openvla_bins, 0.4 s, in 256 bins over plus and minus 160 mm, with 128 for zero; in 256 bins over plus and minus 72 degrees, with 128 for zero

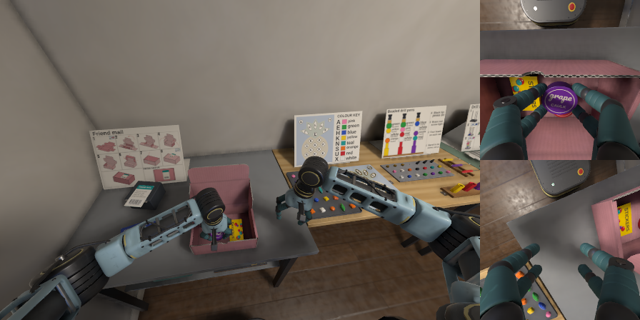R 181 199 581, -9 76 65, -97 -22 12, 58, tips 19 -37 131, 19 37 131, -19 37 131, -19 -37 131. L -86 272 603, -2 68 73, -99 7 -8, 34, tips 19 25 131, 19 -26 131, -19 -27 131, -19 26 131. Base. Camera 1444, 0 -76 -66

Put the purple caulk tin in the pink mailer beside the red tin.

128 128 128 128 128 128 133 128 128 128 128 128 128 128 128 128 128 128 128 126 145 142 128 128 128 44 128 128 128 128 128 128 128 128 128 128 128 128 128 128 128
